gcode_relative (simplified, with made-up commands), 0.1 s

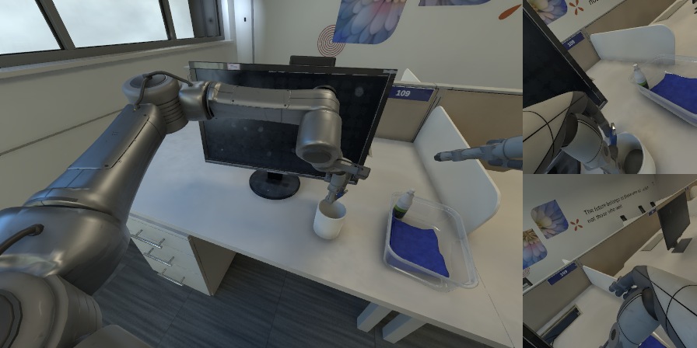R 568 -220 320, 72 48 -50, 54 -84 -3, 104, tips 9 -10 133, 25 112 135, 7 113 135, -11 113 131. L 563 -21 138, -3 -8 -100, -94 34 0, 6, tips 17 -34 122, 19 -64 124, 7 -49 68, -11 -46 60. Camera 136 30 507, 74 29 -61, 36 -93 0

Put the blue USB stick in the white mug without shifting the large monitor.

T2 G91 G1 X0.2 Y-1.3 Z-1.1 A-0.3 B0.2 C0.0 S0.0
T2 M100 (middle) 0.0 0.5 1.6
T2 M100 (ring) 0.0 0.5 1.1
